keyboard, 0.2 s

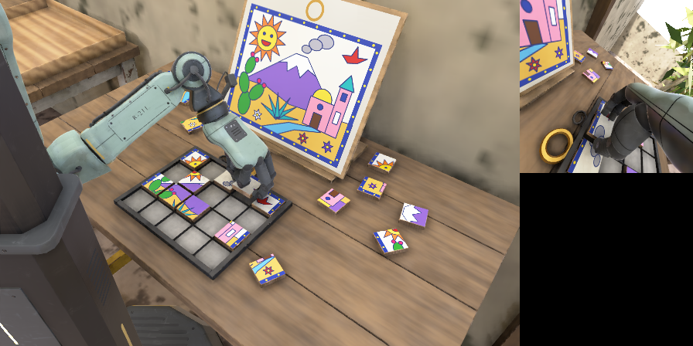R -26 630 654, 0 100 0, 76 0 -64, 47, tips 20 22 148, 31 89 150, 8 89 149, -13 52 68. Base. Camera 674, 0 68 73, 100 0 0

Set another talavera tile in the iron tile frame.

> a1 f3 e1 x15 thumb 0 -8 2 index 0 4 1 middle 0 4 2
